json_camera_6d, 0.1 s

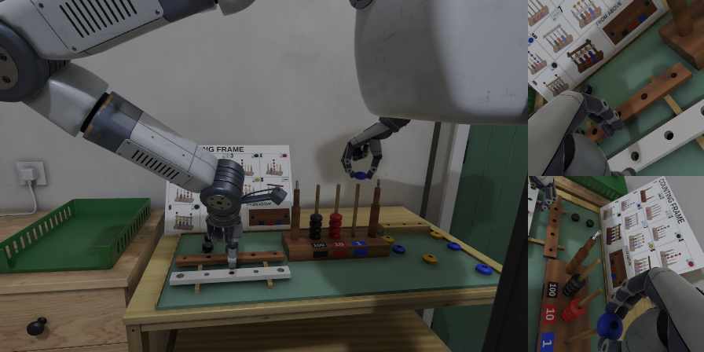R 258 -8 762, -1 97 25, -93 -10 37, 26, tips 15 25 124, 24 65 125, 7 66 125, -10 42 56, -22 41 51. L -72 179 643, -2 97 25, 12 25 -96, 46, tips 15 -16 124, 24 -77 125, 7 -77 125, -10 -40 66, -22 -39 60. Base. Camera 411, 2 -97 -25
{"right": {"position": [0.258, -0.008, 0.762], "rotation": [-0.380, 0.224, -0.898, -0.925, -0.105, 0.365], "gripper": 0.026, "thumb": [0.015, 0.025, 0.124], "index": [0.024, 0.065, 0.125], "middle": [0.007, 0.066, 0.125], "ring": [-0.010, 0.042, 0.056], "little": [-0.022, 0.041, 0.051]}, "left": {"position": [-0.072, 0.179, 0.643], "rotation": [0.992, -0.012, 0.125, 0.124, 0.248, -0.961], "gripper": 0.046, "thumb": [0.015, -0.016, 0.124], "index": [0.024, -0.077, 0.125], "middle": [0.007, -0.077, 0.125], "ring": [-0.010, -0.040, 0.066], "little": [-0.022, -0.039, 0.060]}, "base": [0.000, 0.000, 0.000]}

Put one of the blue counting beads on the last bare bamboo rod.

{"right": {"position": [0.257, -0.005, 0.768], "rotation": [-0.381, 0.226, -0.897, -0.925, -0.108, 0.365], "gripper": 0.011, "thumb": [0.016, 0.038, 0.121], "index": [0.023, 0.059, 0.123], "middle": [0.006, 0.060, 0.123], "ring": [-0.010, 0.042, 0.056], "little": [-0.021, 0.040, 0.052]}, "left": {"position": [-0.072, 0.179, 0.643], "rotation": [0.992, -0.012, 0.125, 0.124, 0.249, -0.961], "gripper": 0.046, "thumb": [0.015, -0.016, 0.124], "index": [0.023, -0.078, 0.125], "middle": [0.007, -0.077, 0.125], "ring": [-0.010, -0.040, 0.066], "little": [-0.021, -0.039, 0.060]}, "base": [0.000, 0.000, 0.000]}
